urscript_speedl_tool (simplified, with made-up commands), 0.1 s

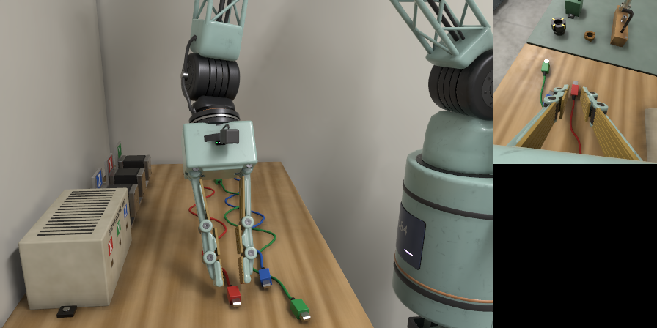R -24 372 619, 12 83 -54, -98 0 -22, 30. Base. Camera 413, 0 30 95, 100 0 0

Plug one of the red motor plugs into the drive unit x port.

speedl(in_tool([0.001, 0.001, 0.037, 0.00, 0.00, 0.00]), a=5)
rq_move(212)
set_base([0.000, 0.000, 0.00])
